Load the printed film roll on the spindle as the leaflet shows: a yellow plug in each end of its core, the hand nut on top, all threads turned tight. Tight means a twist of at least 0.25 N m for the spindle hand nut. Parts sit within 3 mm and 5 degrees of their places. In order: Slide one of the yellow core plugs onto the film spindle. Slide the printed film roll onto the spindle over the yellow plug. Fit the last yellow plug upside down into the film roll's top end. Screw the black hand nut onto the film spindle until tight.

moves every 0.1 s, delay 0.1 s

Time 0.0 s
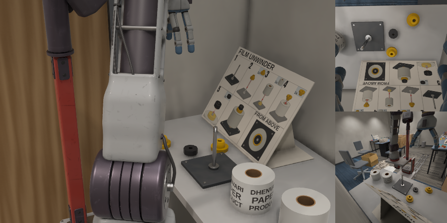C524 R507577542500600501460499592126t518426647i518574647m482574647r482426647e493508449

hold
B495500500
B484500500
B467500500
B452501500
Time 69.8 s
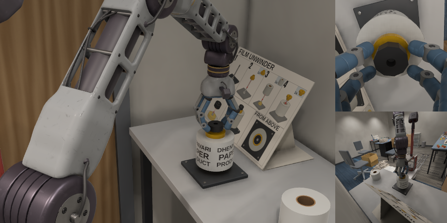C524 R537632525500600500402500478042t518471646i518529646m482530646r482471647e492528453

hold
R500500500500503500500i500499500m500499500r500502500
R500500500500507500500t500504500i500496500m500495500r500505500
R500500500500509500500t500507500i500492500m500492500r500508500
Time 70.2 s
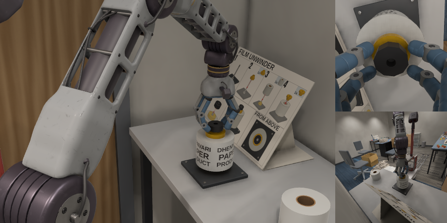C524 R537632525500600500402500479041t518471646i518529646m482529646r482471647e492528453

R500500500500510500500t500509500i500494500m500490500r500505500
R500500500500519500500t500504500m500496500r500505500
R500500500500530500500t500499500i500496500m500496500r500504500
R500500500500544500500t500510497i500485496m500485495r500516495
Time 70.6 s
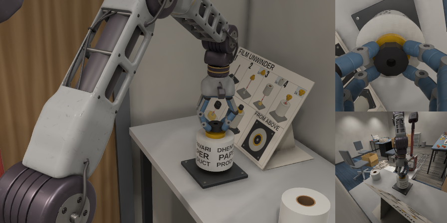C524 R537632525500600500400500495029t518478646i518523646m482522647r482477647e492528453

R499500500500553500500t500522491i500470487m500469486r500530486
R500500500500558500500t500524489i500468484m500466483r500533483
R500499500500559500500t500522490i500470485m500468484r500531484
R500499500500560500500t500522490i500470485m500468484r500532484
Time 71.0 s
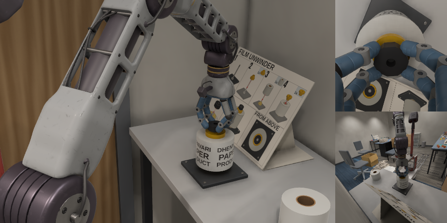C524 R537632525500600501425500567024t519480645i518519646m482520646r482480646e492528453

R500499500500560500500t500524489i500467483m500466482r500534482
R500499500500559500500t499523489i500468483r500533483
R500499500500559500500t499522490i500469484m500467483r500532484
R500499500500559500500
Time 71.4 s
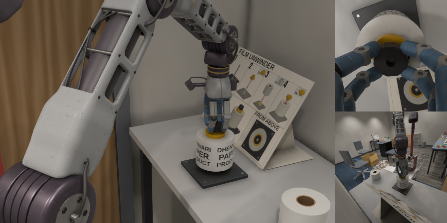C524 R537632525500600501498499600023t519480645i518519646m482520646r482480646e492528453

R499498500500560500500i500470485m500468484
R499498500500560500500
R500498500500559500500
R500498500500559500500
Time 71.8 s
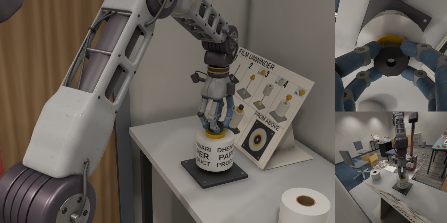C524 R537632525500600501572499570023t519480645i518519646m482520646r482481646e492528453

R500498500500557500500
R499498500500548500500
R499498500500537500500r500531485
R500498500500531500500
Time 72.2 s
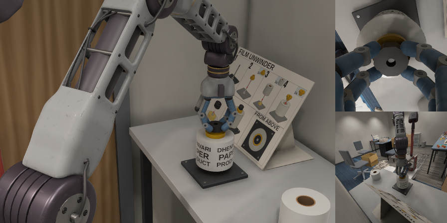C524 R537632525500600501599500511023t519480645i518519646m482520646r482481646e492528453

R500498500500529500500
R500498500500529500500
R499498500500529500500
R499498500500529500500
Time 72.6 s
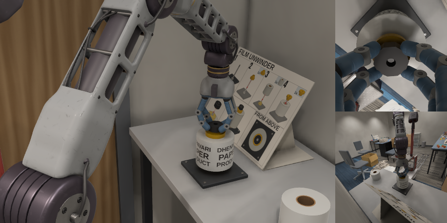C524 R537632525500600501594500465023t519480645i518519646m482520646r482481646e492528453

R500498500500529500500
R500498500500529500500
R500498500500529500500
R500498500500529500500
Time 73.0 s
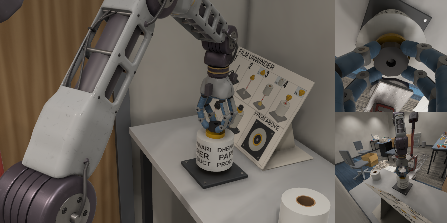C524 R537632525500600501573500432023t519480645i518519646m482520646r482481646e492528453

R500498500500529500500
R500498500500529500500
R500498500500528500500
R500498500500523500500
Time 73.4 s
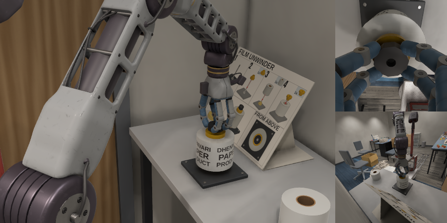C524 R537632525501600501541500409023t518480645i518519646m482520646r482481646e492528453

R500500500500493500500
hold
hold
hold
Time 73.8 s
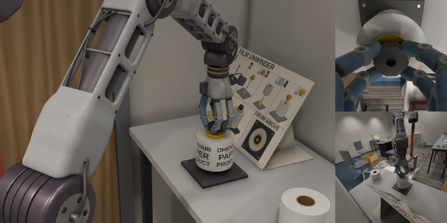C524 R537633525501600501543500410023t519481645i518520646m482519646r482481646e492528453

hold
R500499500t499513495i501480492m501480492r501520492
R500498500t500502499i500496499m500496499r500504499
R500497500t500499500i500501500m500501500r500499500
R500496500
R500491500t499500500
